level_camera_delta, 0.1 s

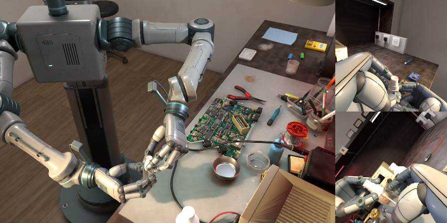R -48 584 445, 93 -5 36, 36 0 -93, 23, tips 14 29 122, 23 68 122, 4 67 123, -8 29 65, -17 31 56. L -42 547 447, -62 64 -45, -44 20 88, 14, tips 15 -31 122, 22 -61 123, 1 -60 122, -8 -28 66, -17 -31 57. Camera 694, 0 65 76, 100 0 0

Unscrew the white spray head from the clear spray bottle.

R499500499500507500485t507536482i499482495m501481492r500500498l500500501 L500502501500493501486t505463479i498521493m504517491r500499498l500500501
